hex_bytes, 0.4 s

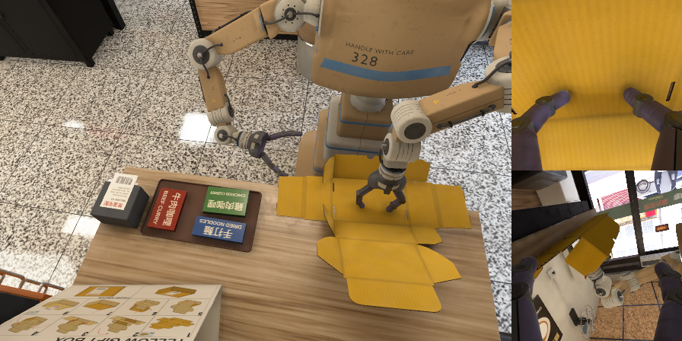R 45 871 566, 92 1 -39, 37 -32 87, 126, tips 0 -74 147, 0 74 147. L 277 863 370, -4 98 -20, 98 1 -19, 58, tips 0 38 146, 0 -37 146. Base. Camera 882, -7 86 50, 100 8 0

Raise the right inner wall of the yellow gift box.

58482C88D7AB78D74300080080080080080080080080080080080080087B800800800800800800800800800
